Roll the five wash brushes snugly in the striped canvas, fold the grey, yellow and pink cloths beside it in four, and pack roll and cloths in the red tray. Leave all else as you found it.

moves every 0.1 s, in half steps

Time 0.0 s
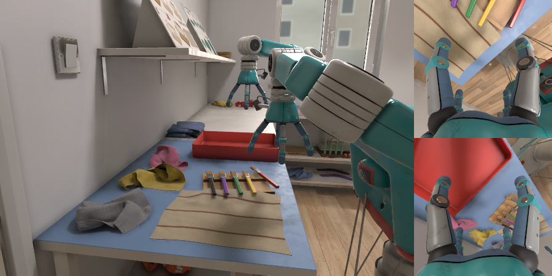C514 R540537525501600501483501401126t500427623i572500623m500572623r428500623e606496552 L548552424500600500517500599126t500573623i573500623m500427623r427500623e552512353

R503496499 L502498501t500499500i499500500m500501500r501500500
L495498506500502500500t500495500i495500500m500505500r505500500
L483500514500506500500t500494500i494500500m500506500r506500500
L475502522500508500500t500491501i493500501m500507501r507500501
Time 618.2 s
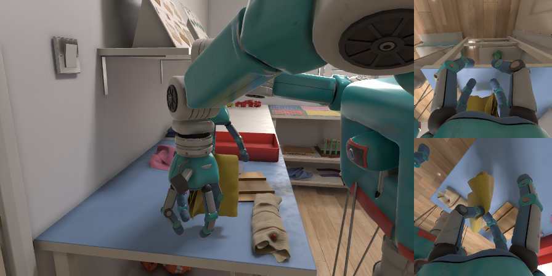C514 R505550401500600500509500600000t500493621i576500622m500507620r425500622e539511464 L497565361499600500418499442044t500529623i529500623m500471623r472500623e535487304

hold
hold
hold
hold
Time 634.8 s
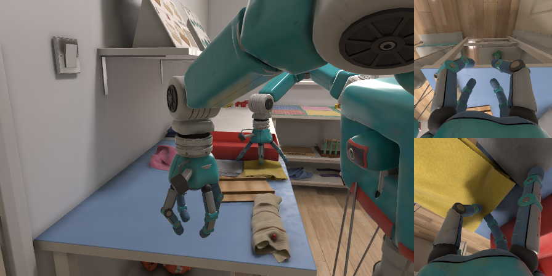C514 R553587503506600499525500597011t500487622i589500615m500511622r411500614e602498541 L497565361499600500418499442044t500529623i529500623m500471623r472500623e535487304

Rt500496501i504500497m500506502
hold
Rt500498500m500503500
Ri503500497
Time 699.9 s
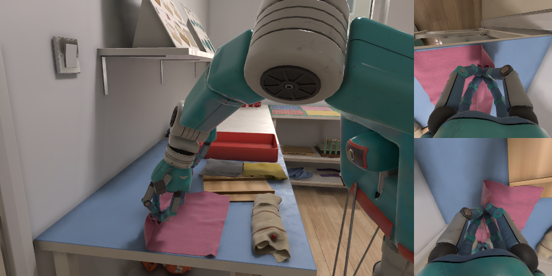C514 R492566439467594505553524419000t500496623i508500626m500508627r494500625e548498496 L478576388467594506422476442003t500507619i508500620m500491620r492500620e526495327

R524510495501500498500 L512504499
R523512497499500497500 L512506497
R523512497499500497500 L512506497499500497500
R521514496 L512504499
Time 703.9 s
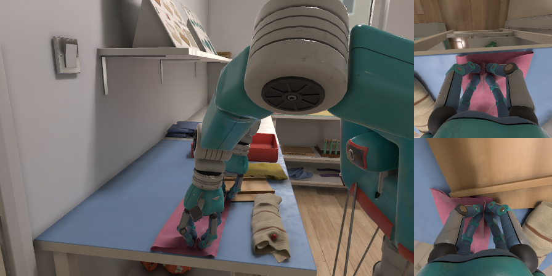C514 R516588436479598504556515419006t500491623i510500623m500510623r490500623e546507498 L498588384486599502419489442023t500519623i517500622m500483622r483500622e525498324

Rt500484500i512500498m500513497r486500499 Lt500509501i512500501m500489501r489500501
Ri513500499m500514498r485500499 Li507500500m500493500
Rt500494500i508500500m500508500r492500500 Li502500500m500498500r498500500
Ri503500501m500502502r498500501
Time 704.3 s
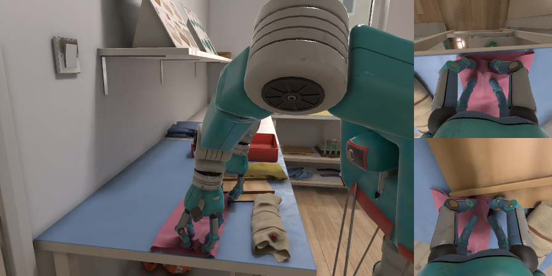C514 R516588436479598504556515419031t500478623i522500622m500522622r478500622e546507498 L498588384486599502419489442038t500526623i526500623m500474623r474500623e525498324

Rt500502500i500500501
Rt500502500
Rt500498500i502500500m500502500r498500500 Lt500503500i503500500m500497500r497500500
hold
R503498499i502500500
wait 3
R503496499 L501496498
R504488500e502486496 L503488499
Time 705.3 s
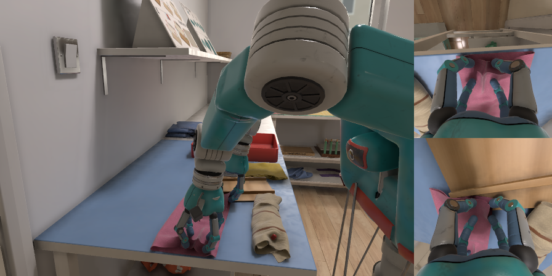C514 R516588435479598504556515419034t500476623i523500623m500523623r476500623e546507498 L498588384486599502419489442044t500529623i529500623m500471623r471500623e525498324

R505480498e503480497 L504480500
R507476499e504488502 L504474500
R509478500e505490504 L505476498
R507476499 L504474500
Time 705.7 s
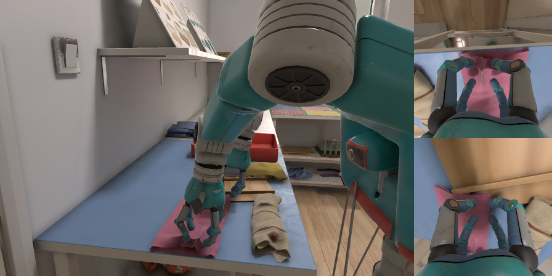C514 R517584435479598504556515419034t500476623i523500623m500523623r476500623e547504498 L498584384485599502419489442044t500529623i529500623m500471623r471500623e526495323

R507480499 L504478500
R504484500 L502482501
hold
L503498499
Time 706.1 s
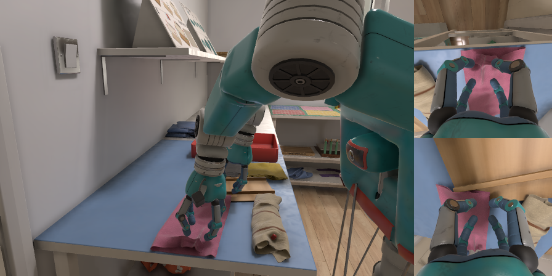C514 R518582435479598504556515419034t500476623i523500623m500523623r476500623e548502499 L499581384486599502419489442044t500529623i529500623m500471623r471500623e527494322

hold
R501496498500502500500 L502500501501500498500t500496500i497500500m500503500r503500500
R500494500499506497500 L497508501500500491500t500494498i492500498m500508498r508500498
R497490501497510497500 L495518502498500484500t500497500i497500500m500503500r503500500
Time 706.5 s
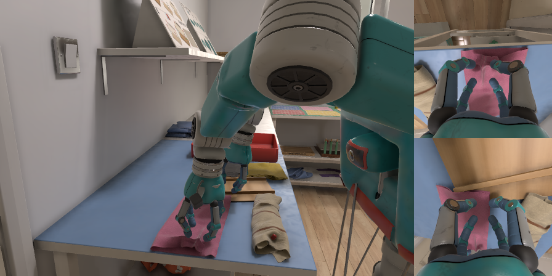C514 R518581435480598504554514417034t500476623i523500623m500523623r476500623e548502498 L498583384490599502419493442036t500525622i525500622m500475622r475500622e526495322

R497490503497512497500 L493524501497500481500t500496500i496500500m500504500r504500500
R498490504499514497500 L495522502497500483500t500498499i497500499m500503499r503500499
R497490501499514497500 L497518501499500488500t500489496i485500494m500516494r516500494
R497490501497512497500 L500514500t500498499i498500499m500503499r503500499
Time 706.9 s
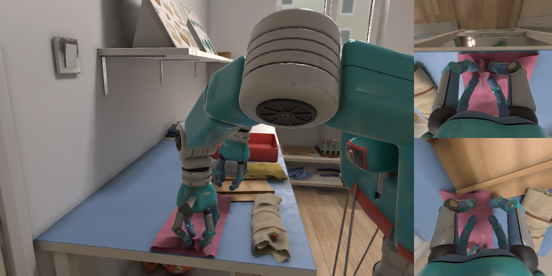C514 R517579436483598504546512412034t500476623i523500623m500523623r476500623e548502499 L497588384501600501418501442022t500519621i517500620m500483620r483500620e524502325

R497490501497512497500 L502510501500500500500t500492497i489500495m500511495r511500495
R498490504499514497500 L502506501t500491496i488500494m500512494r512500494
R498490504499514497500 L503502499t500494498i492500497m500508497r508500497
R497490503497512497500 Lt500506502i506500503m500493503r493500503
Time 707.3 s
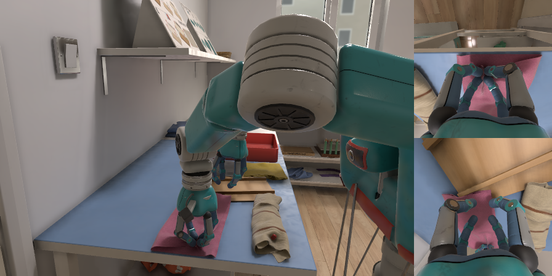C514 R516578436486599504537510408034t500476623i523500623m500523623r476500623e548501499 L498589384501600500418501442009t500512619i510500617m500490617r490500617e524503325

R497488503497512497500 L503496497t500514505i516500506m500484506r484500506
R497490503499514497500 L505496498t500512504
R497490501499514497500 Lt500510502i514500503m500486503r486500503
R499490502497512497500 L505498498t500506501i507500501m500493501r493500501
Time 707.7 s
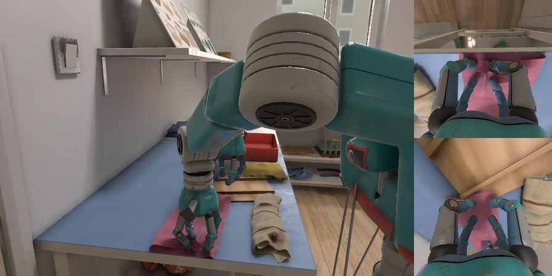C514 R516576437489599504528507404034t500476623i523500623m500523623r476500623e548501499 L498589384500600500418500442037t500525622i526500623m500474623r475500623e524503325

R497490503497512497500 Lt500509501i507500501m500493501r493500501
R497490503499514497500 L505498498t500509501r494500501
R497490501499514497500 Lt500511500i506500500m500494500r491500500
R497490501499512497500 L503500497t500509500i504500500m500496500r492500500
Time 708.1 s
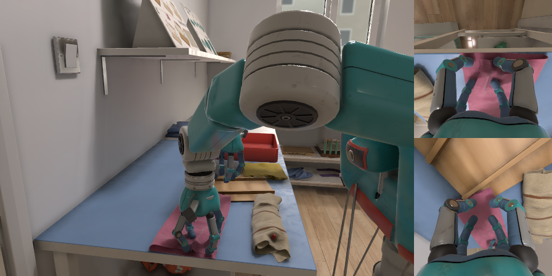C514 R515575437491600504519506402034t500476623i523500623m500523623r476500623e548501499 L499589384500600500418500442052t500534623i532500623m500468623r468500623e524502324

R497490503497512497500 L503500497t500510500i505500500m500495500r490500500
R497490503497512497500 L505498498t500509500i506500500m500494500r489500500
R497490503497514497500 Lt500508500m500494500r489500500
R498490504499514497500 L504498500t500503500i506500500m500491500r489500500
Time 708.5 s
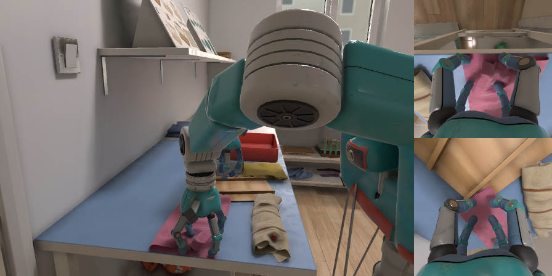C514 R514573438494600503509503400034t500476623i523500623m500523623r476500623e548501499 L499589383500600500418500442067t500544623i537500623m500463623r459500623e524502324

R498490504499514497500 L504498500t500498500
R497488503499512497500 L504498500m500495500r494500500
R497488503497512497500 Lt500497500i494500499m500507499r505500500
R497490501497514497500e502494501 L503496499t500492499i485500497m500517497r516500498
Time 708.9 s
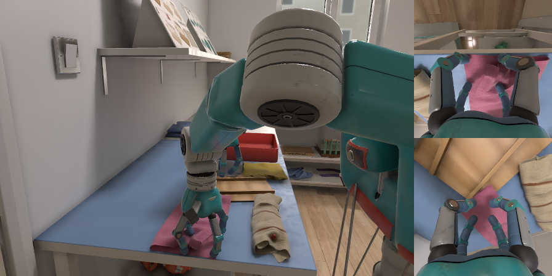C514 R513571438497600502500502400034t500476623i523500623m500523623r476500623e549501500 L500589383500600500418501442067t500541623i537500623m500461623r456500623e524502324

R497490503497514497500e500492496 L503488499t500487498i478500494m500524494r524500496
R497490501499512497500 L503480499i483500496m500518496r519500497
R498490504499512497500 L500470500t500505501i513500502m500487502r493500502
R498490504499512497500 L500464500m500481504r486500503
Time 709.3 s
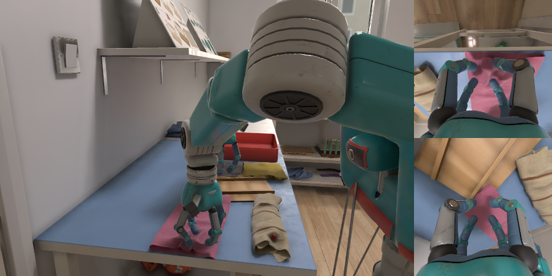C514 R512570439499600501490501401034t500476623i523500623m500523623r476500623e549499499 L500585383500600500418501442048t500534622i527500621m500473621r470500622e525500323

R497488503497514497500 L500460500
R497490501496512498500 L502464501i509500501
R499494502498508499500 L502476501
hold
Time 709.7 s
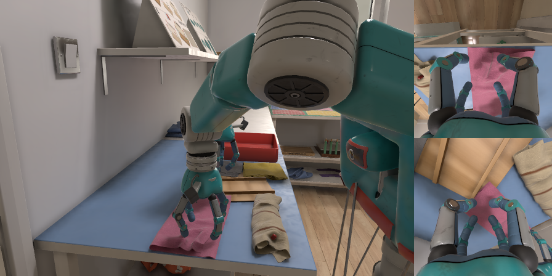C514 R511569439501600500483500402034t500476623i523500623m500523623r476500623e549499500 L500579383500600500418501442067t500540623i540500623m500460623r460500623e526497322

hold
hold
L494502499500486500500
L486506498500472500500
L484508497500468500500
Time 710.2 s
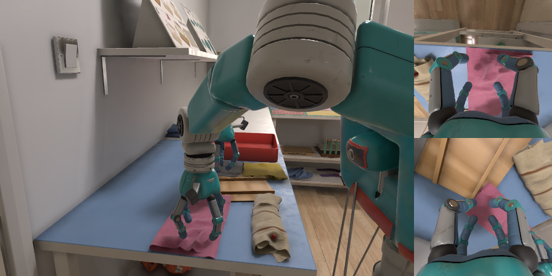C514 R511569439501600500483500402034t500476623i523500623m500523623r476500623e549499500 L498580383501600500424501435067t500540623i541500623m500460623r460500623e526497323

L483508499499468502500
L483508499499466502500
L483508499500466500500t500499500i498500500m500501500r502500500
L484508497500468500500i499500500r501500500
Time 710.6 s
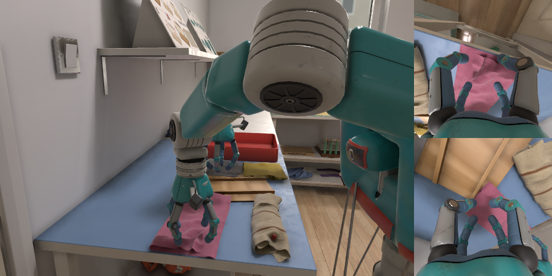C514 R511569439501600500483500401034t500476623i523500623m500523623r476500623e549499500 L494582383500600500443500418067t500540623i540500623m500460623r460500623e525499324

L483508499500468500500r500500501
L483506499500468500500r499500500
L483508499499466502500r499500500
L483508499499466502500r501500500
